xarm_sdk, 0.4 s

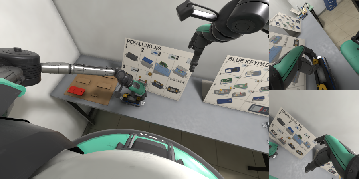R 419 -101 391, 0 0 -100, 100 0 0, 96, tips 15 -12 123, 21 106 124, 4 106 125, -13 107 122, -28 104 102. L 380 77 57, 1 1 -100, -8 100 1, 15, tips 16 -33 123, 24 -63 125, 5 -62 124, -10 -43 56, -22 -42 51. Base. Camera 68 17 665, 51 13 -85, 25 -97 0
right.set_servo_cartesian([419.2, -100.9, 390.7, -180.0, 0.0, 90.0])
right.set_gripper_position(850)
right.move_thumb(14.9, -12.0, 123.1)
right.move_index(21.1, 105.6, 124.2)
right.move_middle(3.9, 106.3, 125.3)
right.move_ring(-12.6, 106.7, 121.6)
right.move_little(-28.2, 104.4, 102.2)
left.set_servo_cartesian([380.1, 76.9, 57.1, 179.5, 0.3, -175.4])
left.set_gripper_position(129)
left.move_thumb(16.0, -33.1, 123.5)
left.move_index(24.2, -63.3, 125.3)
left.move_middle(5.2, -62.1, 124.3)
left.move_ring(-10.5, -43.2, 55.7)
left.move_little(-22.0, -41.9, 50.9)
base.move(0.0, 0.0, 0.0)

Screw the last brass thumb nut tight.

right.set_servo_cartesian([419.0, -100.5, 390.8, -180.0, 0.0, 90.0])
left.set_servo_cartesian([380.5, 76.8, 57.7, 179.7, -0.7, -217.7])
left.set_gripper_position(0)
left.move_thumb(17.0, -55.1, 114.5)
left.move_index(21.2, -49.3, 120.3)
left.move_middle(6.2, -52.1, 120.3)
left.move_ring(-10.7, -43.5, 55.5)
left.move_little(-21.5, -41.7, 51.3)
base.move(0.0, 0.1, 0.0)
